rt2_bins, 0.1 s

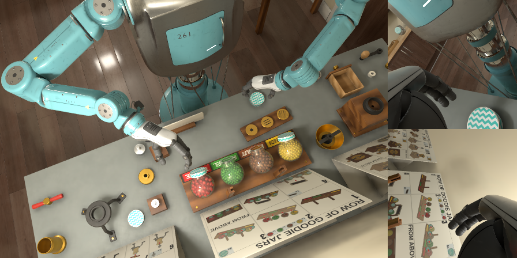R 514 -218 1108, 65 3 -76, 50 74 45, 68, tips 14 5 124, 21 88 126, 4 88 125. L 338 158 911, 3 -2 -100, 57 82 0, 68, tips 15 -6 124, 21 -88 126, 4 -89 126. Base. Camera 716 -198 1853, -34 8 -94, 37 93 -6

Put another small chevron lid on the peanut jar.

0 128 128 128 128 128 128 73 128 128 128 128 128 128 128 128 128 127 129 122 129 129 127 74 128 128 128 128 128 128 128 128 128 128 128 128
